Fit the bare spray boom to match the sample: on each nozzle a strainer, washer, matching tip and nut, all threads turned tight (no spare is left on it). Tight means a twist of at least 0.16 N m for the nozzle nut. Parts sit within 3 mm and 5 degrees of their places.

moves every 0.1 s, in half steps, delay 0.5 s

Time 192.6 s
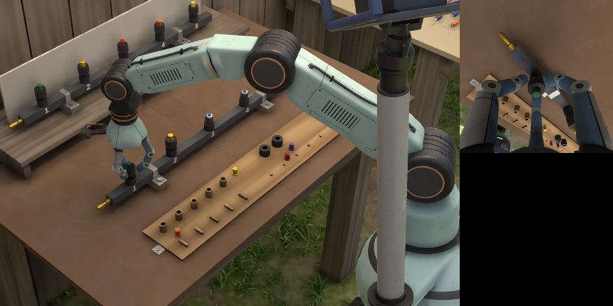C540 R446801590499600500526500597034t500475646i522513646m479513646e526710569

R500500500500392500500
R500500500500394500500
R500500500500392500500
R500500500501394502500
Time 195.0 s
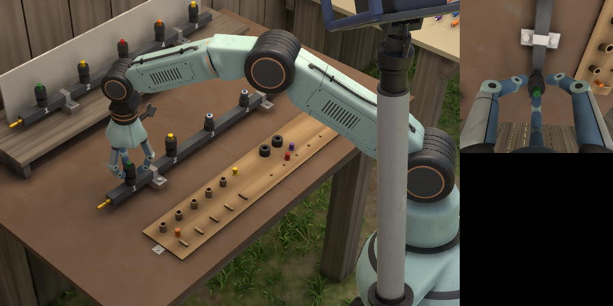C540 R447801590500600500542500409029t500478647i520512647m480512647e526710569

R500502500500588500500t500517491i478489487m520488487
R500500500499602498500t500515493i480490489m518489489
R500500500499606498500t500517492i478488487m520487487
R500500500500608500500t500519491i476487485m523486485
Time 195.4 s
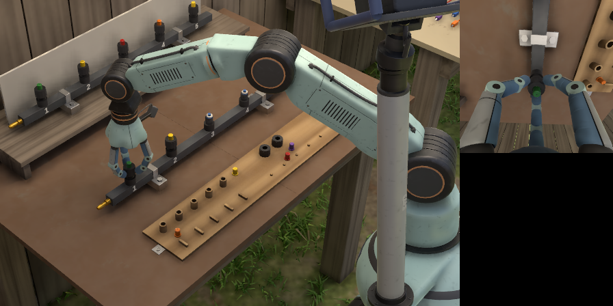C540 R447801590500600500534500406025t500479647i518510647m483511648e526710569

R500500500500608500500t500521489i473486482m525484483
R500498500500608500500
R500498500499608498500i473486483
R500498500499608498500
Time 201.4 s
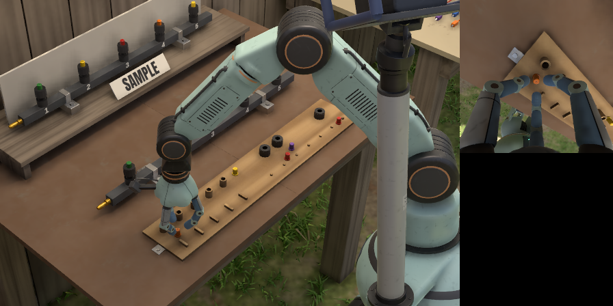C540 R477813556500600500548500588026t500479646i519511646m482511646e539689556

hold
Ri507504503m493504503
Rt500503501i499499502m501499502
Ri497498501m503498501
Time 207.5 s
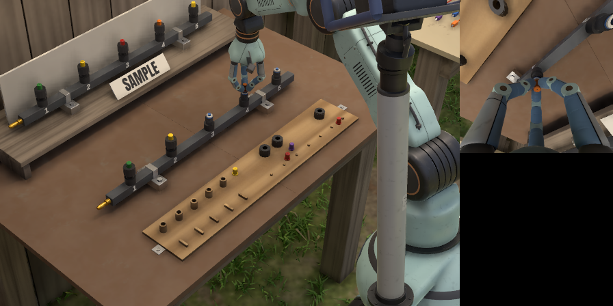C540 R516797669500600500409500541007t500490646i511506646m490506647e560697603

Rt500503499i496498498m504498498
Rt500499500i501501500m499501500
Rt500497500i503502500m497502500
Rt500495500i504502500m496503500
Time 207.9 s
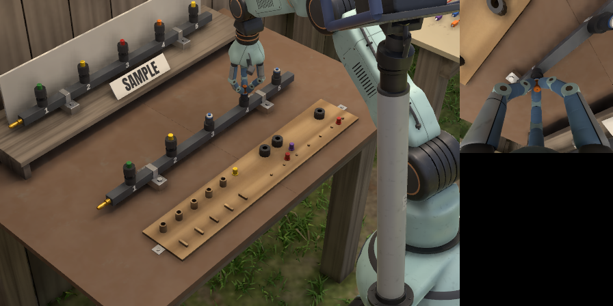C540 R516798669500600500409500541007t500490646i511506646m490506647e560697603

Rt500483499i514508499m486508499
Rt500486500i511506500m488507500
Rm491505500
Rm497502500
hold
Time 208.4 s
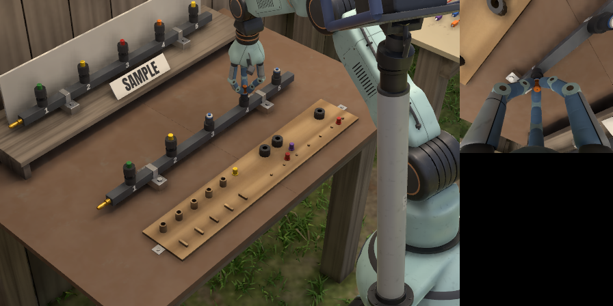C540 R516797669500600500409500541012t500487647i513507647m488507647e560697603

R500498500
R500492500
R500486500500498500500
R503476497500486500500
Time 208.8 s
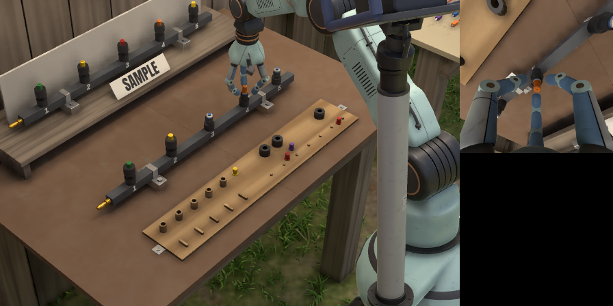C540 R516798669500600500409500541039t500473647i524514646m476514647e560697603

R508470491500472500500
R517474477500464500500
R526484463500464500500
R539502447500464500500
R547516435500464500500
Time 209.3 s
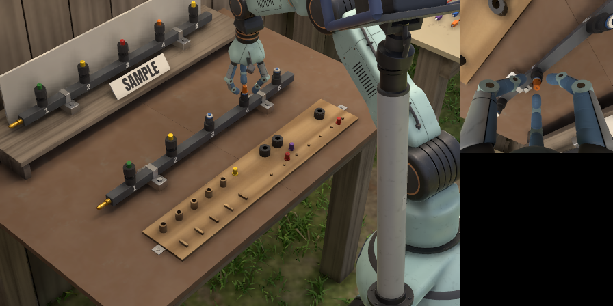C540 R516795669500600500408500539039t500473647i524514646m476514646e560696603

R551528428500464500500
R553534427500464500500
R550540432499464498500
R542544445499466498500
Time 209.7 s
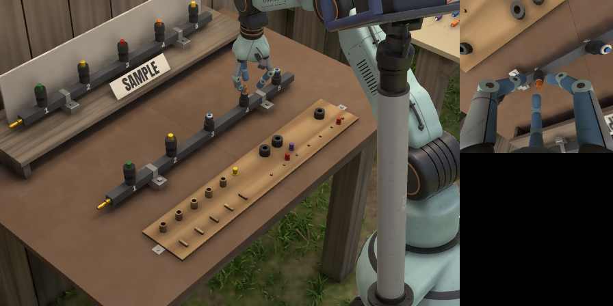C540 R521791663500600500401500514039t500473647i524514646m476514646e564688597

R528546459499466498500
R519542473500470500500
R509532486500482500500
R505522496
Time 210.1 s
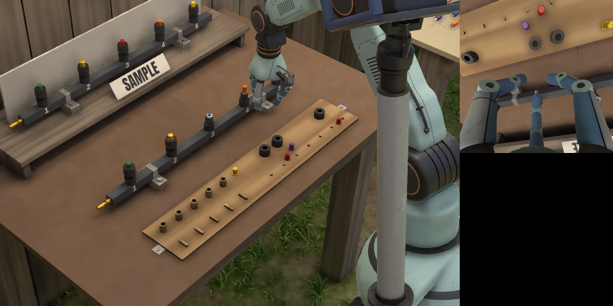C540 R532797647500600501401500487039t500473647i524514646m476514646e569680589

hold
R500504500
hold
hold
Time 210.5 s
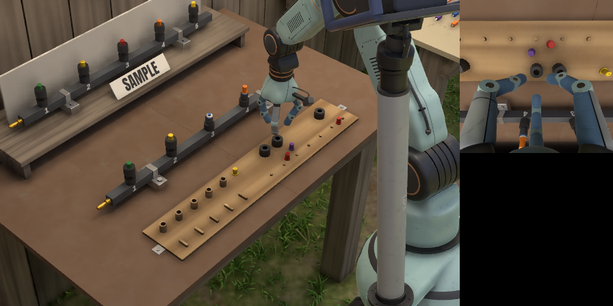C540 R537807639500600500407500464039t500473647i524514646m476514646e569680589

hold
R500510500
R500522500
R500532500
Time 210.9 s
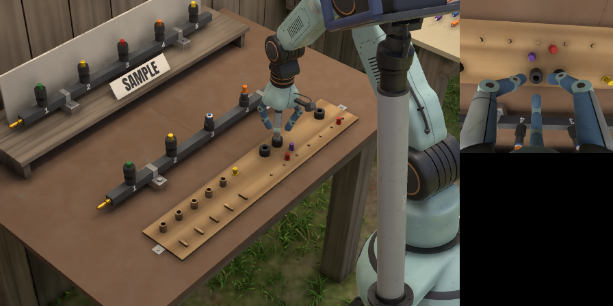C540 R538809639500600500407500463039t500473647i524514646m476514646e568681590

R500536500
R500528500
R500518500
R500508500
hold
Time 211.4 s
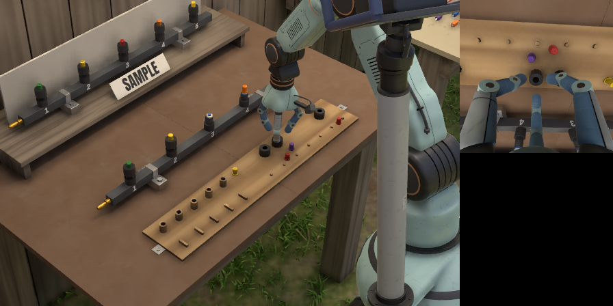C540 R538811639500600500407500463039t500473647i524514646m476514646e568682591

hold
Rt500505500i496498500m504498500
hold
Rt500505500i496498500m504498500
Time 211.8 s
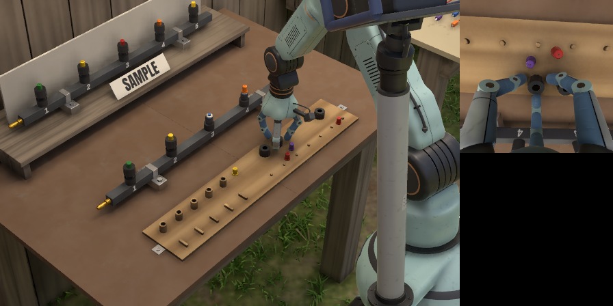C540 R538817639500600500407500463039t500473647i524514646m476514646e566685594

Rt500505500i496498500m504497500
Rt500505500i496498500m504497500
Rt500505500i496498500
Rt500504498i495497498m505497498
Rt500511494i485491492m515491492
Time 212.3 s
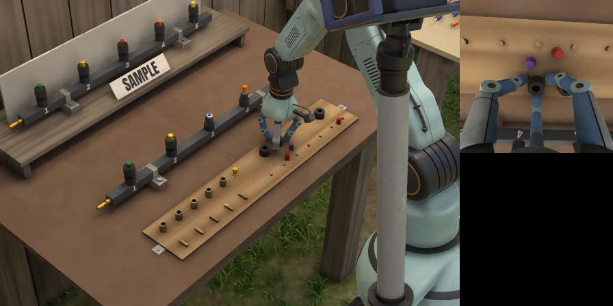C540 R538817639500600500407500463032t500477647i521512646m479512646e566685594

Rt500519490i476486485m524486485
Rt500520489i475485483m526485483
Ri476485484
R500498500t500514493i483489490m519490489
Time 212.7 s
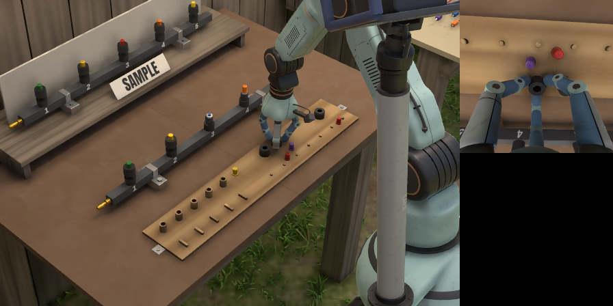C540 R538817639500600500407500463027t500480647i519511647m481511647e566685594

R500494500t500513494i484489491m519491490
R500488500
R498482501500498500500
R497472505500486500500
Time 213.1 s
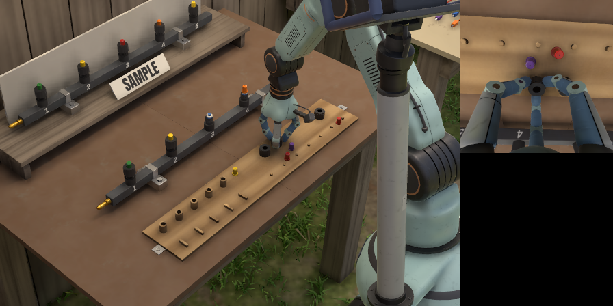C540 R538817639500600500407500463023t500482646i517511646m482510646e566685594

R494462511500470500500
R481452524500464500500
R469444541500464500500
R460442554500464500500
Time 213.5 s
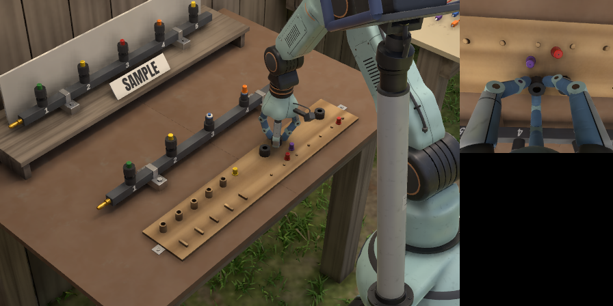C540 R538816639500600500407500463023t500481646i517510646m482510646e566684593

R456448560500464500500
R455452561500464500500
R455452561500464500500
R458456558500464500500
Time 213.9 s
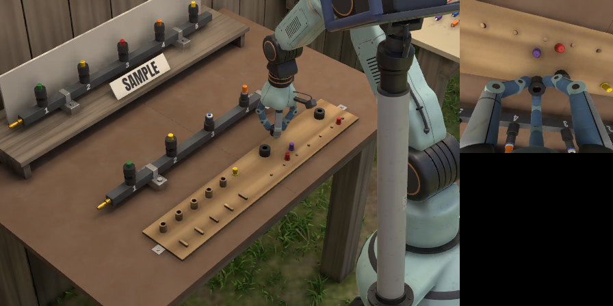C540 R535806643500600500417500444023t500481646i517510646m482510646e568682591

R461462553500464500500t500515492i481488489m521489488
R467472545501466502500t500513494i484489491m519491490
R475482535501472502500
R483492523501484502500
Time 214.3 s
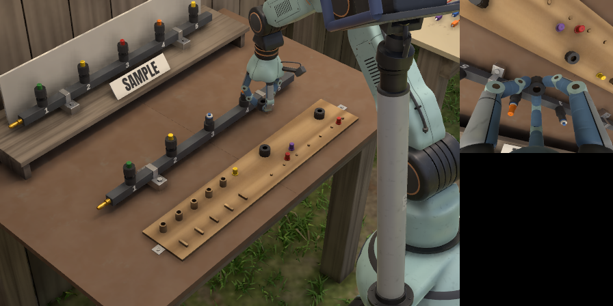C540 R527796654500600500433500426023t500481646i517510646m482510646e566685594

R491502514500494500500
R497504505
R498506501
hold
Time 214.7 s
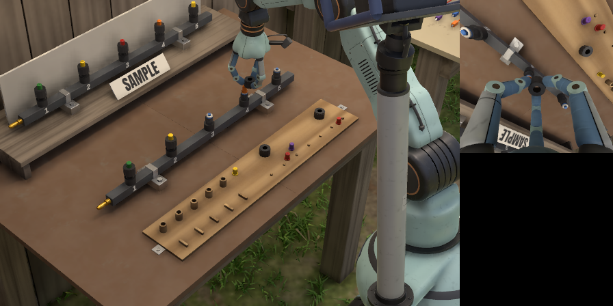C540 R518788665500600500454500411023t500481646i517510646m482510646e563691599

hold
hold
hold
hold
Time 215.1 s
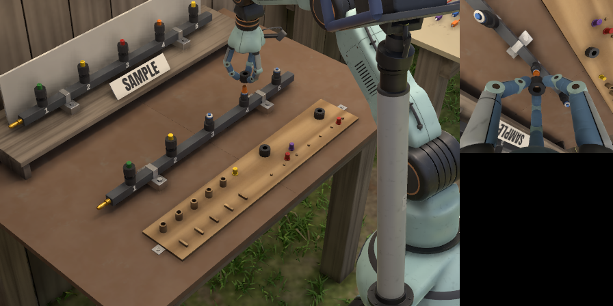C540 R516788669500600500461500408023t500481646i517510646m482510646e561694602

R500510500
R501522502
R501534502
R501538502
R500534500
R500526500
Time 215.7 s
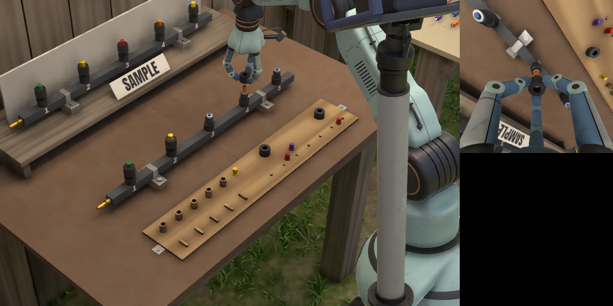C540 R516789669500600500461500408023t500481646i517510646m482511646e561695602

R500520500
R500516500
hold
hold
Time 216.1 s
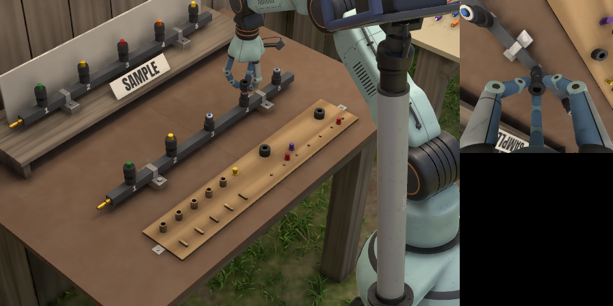C540 R516796669500600500461500408023t500481646i517510646m482511646e560697604

Rt500515493i480489489m521488488
Rt500514493i481490490m520489489
R502502499500508500500t500517491i478488487m523487486
R502502499500544500500t500519490i476487485m526486484
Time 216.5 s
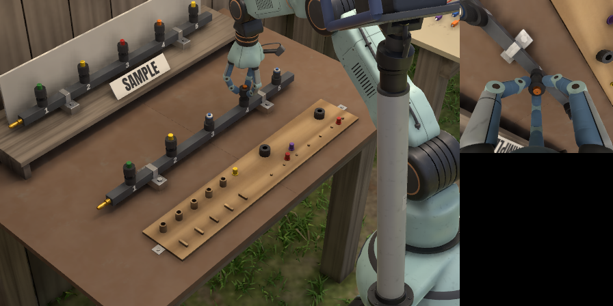C540 R516799669500600500461500408023t500481646i518510646m482510646e559699604

R502502499500582500500
R502502499500602500500
R502502499500606500500
R502502499500606500500
R500502497499606498500
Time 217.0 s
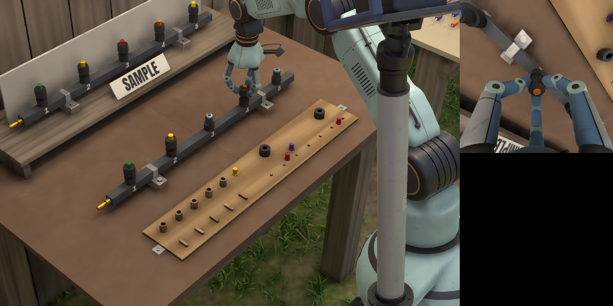C540 R516799669500600500449500414023t500482646i517510646m482510646e559698604

R499502498497606500500
R500502500498606501500
R500502500500606500500
R499502498500606500500
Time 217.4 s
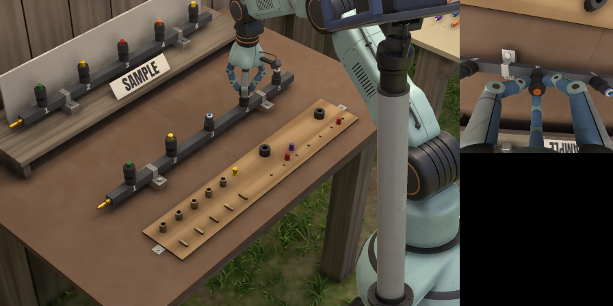C540 R516799669500600501407500464023t500482646i517510646m482511646e560698604

R499502498500606500500
R499502498497608500500
R500502500497608500500
R500502500500606500500
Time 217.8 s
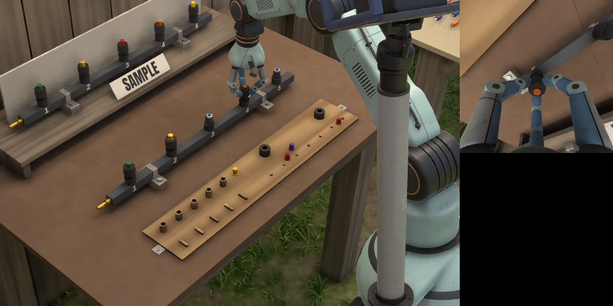C540 R516799669500600500413500550023t500482646i517510646m483511646e559698604

R500502500500604500500
R500502500500604500500
R498502501500608500500i475488485m525485484
R498502501500606500500
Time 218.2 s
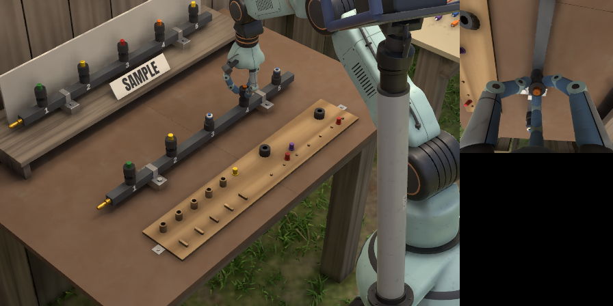C540 R516799669500600500465500594023t500482646i517510646m483511646e559698604

R500502500498606501500
R500502500498606501500
R501502502499606498500
R501502502499606498500
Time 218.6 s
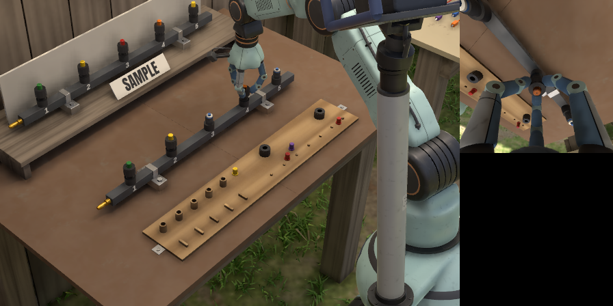C540 R516799669500600501551500586023t500482646i518509646m483511646e559698604

R501502502500606500500
R501502502500606500500
R501502502500608500500
R501502502500598500500
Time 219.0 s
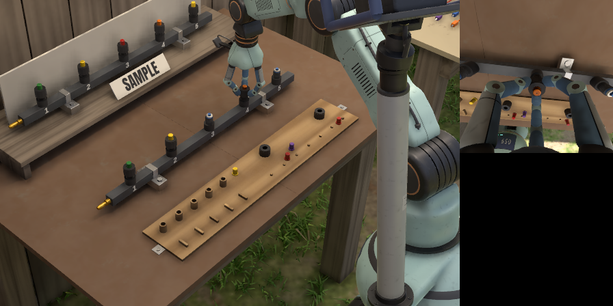C540 R516800669500600500597500525023t500482646i517510646m483510646e559699604

R502502499500562500500
hold
hold
hold
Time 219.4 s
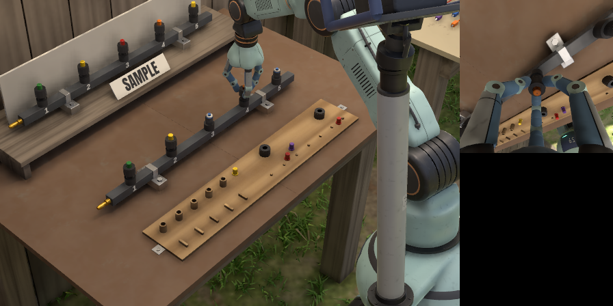C540 R516800669500600500586500449023t500482646i517510646m482510646e559699604

R500502500500498500500t500510496i487494494m514492493
R500502500500494500500t500501500i499500500m501500500
R500502500500490500500t500498500i502501500m498501500
R500502500500482500500t500496500i503502500m497502500
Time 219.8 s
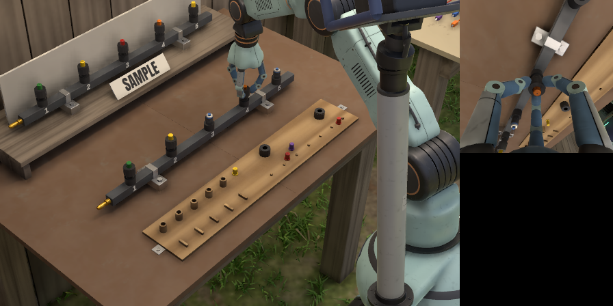C540 R516800669500600500569500427023t500482646i517510646m482510646e559699604

R502502499500450500500i503501500
R502500499500414500500
R500498500500398500500t500498500m499501500
R500500500500394500500i501501500
R500500500501394502500t500498500
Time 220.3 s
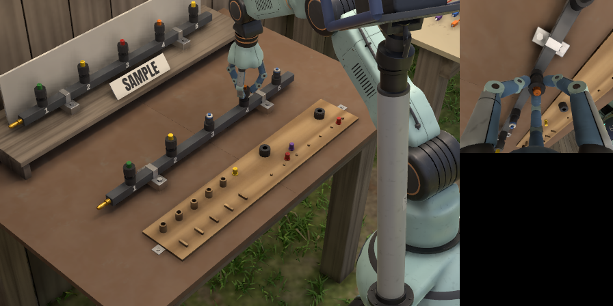C540 R516800669500600500574500432028t500479646i519511646m480511646e559699604

R500500500501396502500m499501500
R500500500500396500500i501501500
R500500500500396500500
R500500500500394500500t500499500
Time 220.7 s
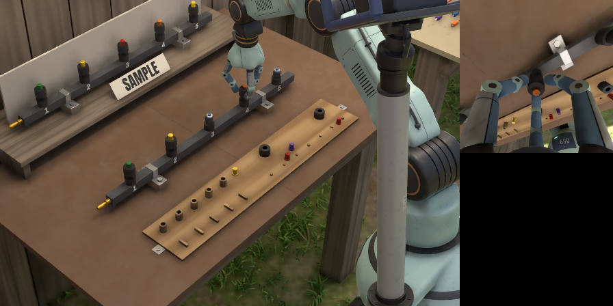C540 R516800669500600500600500496032t500476646i521512646m479512646e559699604

R500500500500396500500
R500500500500396500500
R500500500500396500500
R500500500500396500500
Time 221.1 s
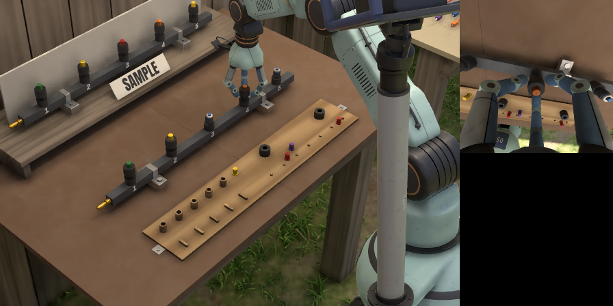C540 R516800669500600500580500560035t500475646i522513646m478513646e559699604

R500500500501394502500
R500500500501396502500
R500500500500394500500
R500500500500394500500
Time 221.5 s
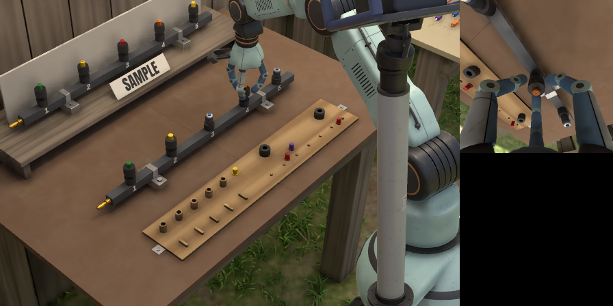C540 R516800669500600500505500600036t500474646i522513646m478513646e559699604

R500500500500396500500
R500500500500396500500
R500500500502394499500
R500500500503394500500
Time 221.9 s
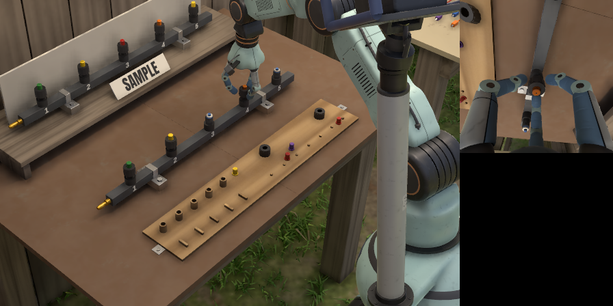C540 R516800669500600500440500580036t500474646i522513646m478513646e559698604

R500500500500394500500
R500500500500396500500
R500500500500394500500
R500500500500394500500
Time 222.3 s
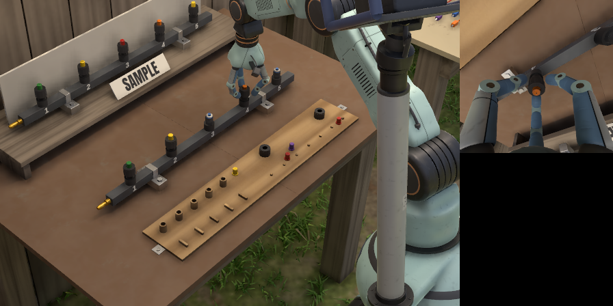C540 R516800669500600500400500505036t500474646i522513646m478513646e559699604

R500500500500394500500
R500500500501396502500
R500500500501396502500
R502500499500396500500
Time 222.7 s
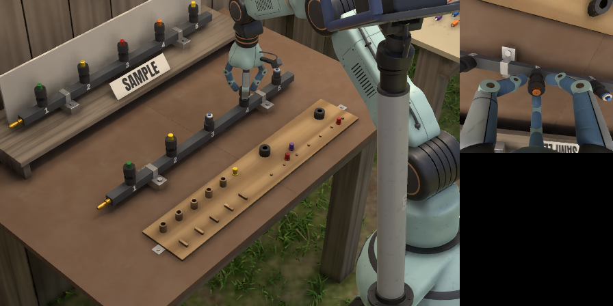C540 R516800669500600500425500433036t500474646i522513646m478513646e559699604

R500500500500402500500
R500500500500438500500
hold
R500500500501496502500
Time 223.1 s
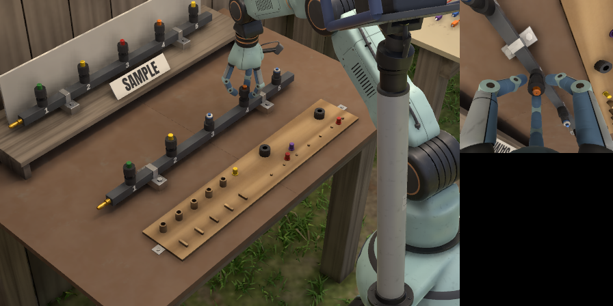C540 R516800669500600500495500400036t500474646i522513646m478513646e559698604

hold
hold
R500500500500504500500t500504500i497498500m503498500
R500500500500506500500
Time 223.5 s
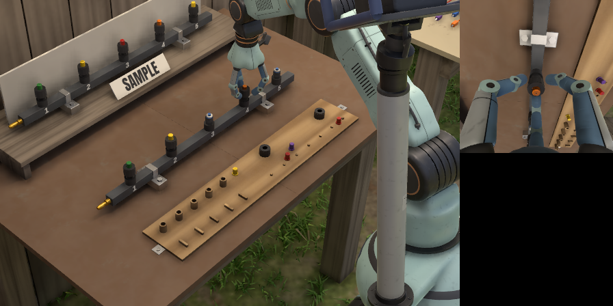C540 R516800669500600499540499409036t500474646i522513646m478513646e559699604

R500500500500506500500t500504500i497498500m503498500
R500500500499506498500t500504500i497498500m503498500
R500500500499508498500t500504500i497498500m503498500
R500500500500516500500t500499500i497498500m504498500
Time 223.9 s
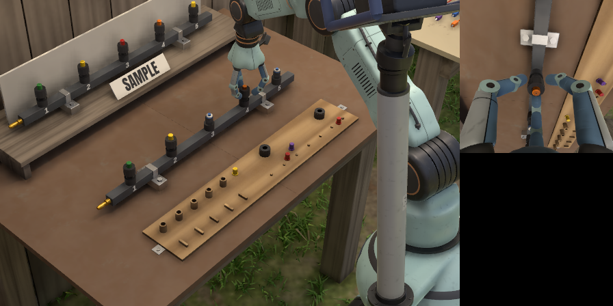C540 R516800669499600500540500408035t500475646i522513646m478513646e559698604

R500500500500550500500t500501500i499500500m501500500
R500502500500586500500t500509496i490495495m510494495
R500502500500602500500t500518492i481490489m518487489
R500500500500604500500t500522488i474486483m524483483
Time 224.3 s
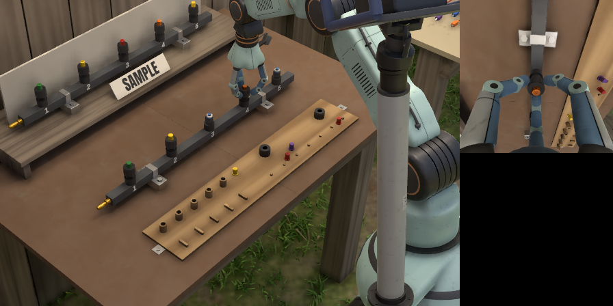C540 R516800669500600500535500406027t500479647i519511646m481511646e559699604

R500500500499604498500t500521489i475487484
R500500500499604498500i476487485
R500498500500604500500t500520490
R500498500500604500500
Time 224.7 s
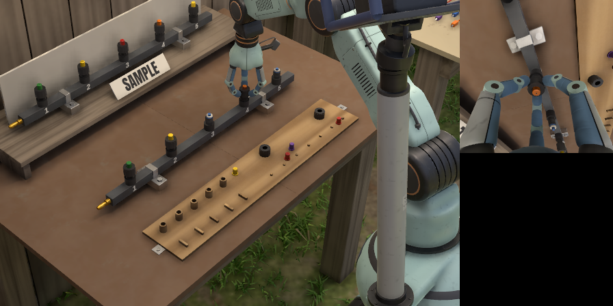C540 R516800669500600500482500402024t500480646i517510646m483511646e559698604

R500500500500604500500
R500500500500606500500
R500498500498604501500
R500500500498602501500
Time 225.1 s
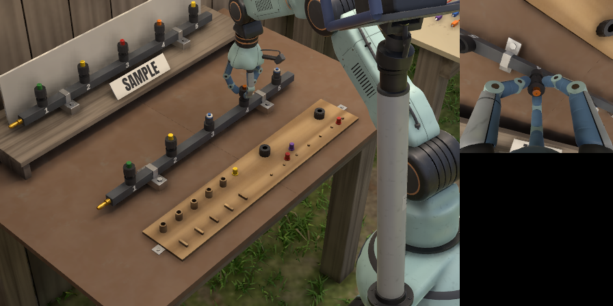C540 R516800669500600500418500443023t500481646i517510645m483511646e559699604

R500500500500606500500
R500498500499604498500
R500498500497606500500m523483484
R503500500500604500500
